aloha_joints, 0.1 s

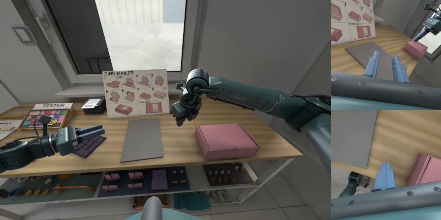R joints 88 38 -78 110 -99 89 42, 465 -101 886, 24 14 -96, 49 -87 0, 0. L joints 23 83 -41 118 -5 22 -94, 451 221 891, 56 -82 -15, -80 -58 16, 29. Torso joints 260. Base. Camera 117 -8 1205, 81 -7 -58, -9 -100 0
[0.394, 1.456, -0.722, 2.063, -0.086, 0.391, -1.646, 0.26, 1.533, 0.661, -1.359, 1.921, -1.720, 1.552, 0.737, 0.00, 0.260, 0.000, 0.000, 0.000]

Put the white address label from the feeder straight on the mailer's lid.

[0.401, 1.449, -0.713, 1.947, 0.048, 0.387, -1.477, 0.26, 1.533, 0.660, -1.359, 1.921, -1.720, 1.552, 0.737, 0.00, 0.260, 0.000, 0.000, 0.000]
